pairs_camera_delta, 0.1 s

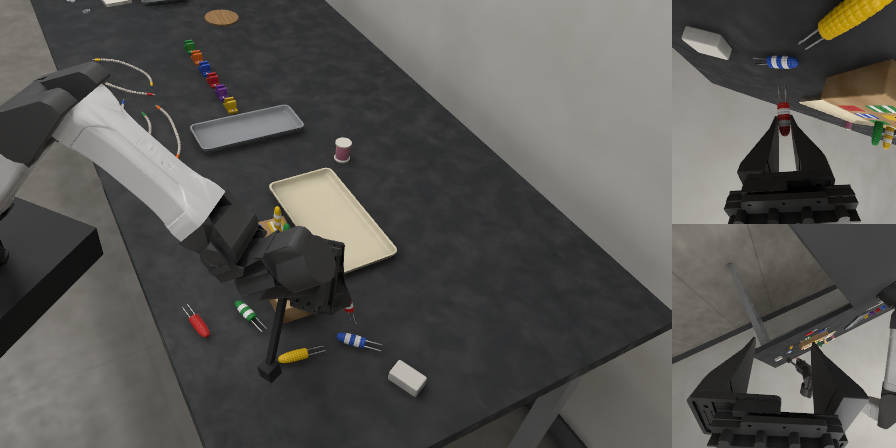R -508 303 569, 40 14 91, -24 -94 25, 75. L 7 114 888, 60 2 80, -78 -17 60, 17. Camera 780, 8 -72 -69

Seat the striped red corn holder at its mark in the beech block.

R: position x=+0 y=+0 z=+0 | L: position x=-6 y=-16 z=-4 rotation rx=+0.4 ry=+0.3 rz=+1.8 grip=-4
